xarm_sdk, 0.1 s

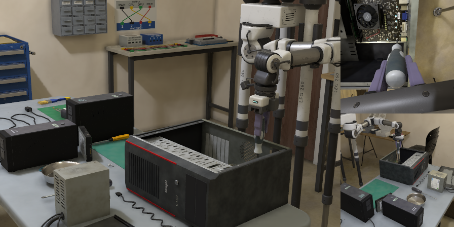R 592 312 230, 1 -3 -100, -98 -17 -1, 31. Base. Camera 1837 1256 731, -64 -71 -28, -75 67 1
arm.set_servo_cartesian([592.2, 312.0, 230.0, -179.7, -1.8, -80.0])
arm.set_gripper_position(239)
base.move(0.0, 0.0, 0.0)

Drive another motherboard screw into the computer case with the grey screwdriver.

arm.set_servo_cartesian([594.1, 312.5, 227.0, -179.4, -1.1, -112.5])
arm.set_gripper_position(167)
base.move(0.0, -0.1, 0.0)
